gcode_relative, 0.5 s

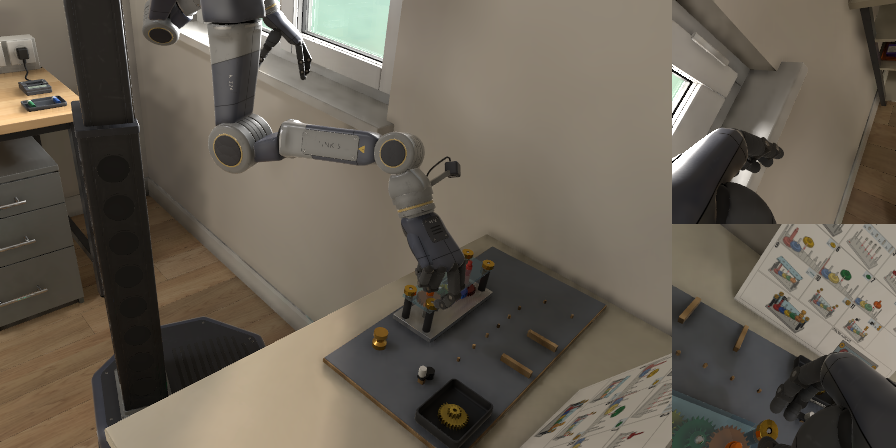R 323 -567 105, 0 0 -100, 19 -98 0, 23, tips 20 28 124, 24 65 124, 6 67 124, -10 42 56, -22 42 51. L 315 178 253, -16 6 -98, -92 34 17, 96, tips 15 12 123, 21 -106 124, 4 -106 125, -13 -107 122, -28 -104 102. Base. Camera -162 -1142 671, 39 76 -53, 91 -41 8

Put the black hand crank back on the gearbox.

T1 G91 G1 X-23.9 Y-37.2 Z11.4 A0.2 B0.2 C30.4 S39.4
T1 M100 (thumb) -2.5 -3.2 0.1
T1 M100 (index) 0.0 3.4 0.5
T1 M100 (middle) 0.0 3.9 0.2
T1 M100 (ring) 0.1 -2.3 5.6
T1 M100 (little) 0.7 -2.3 5.1
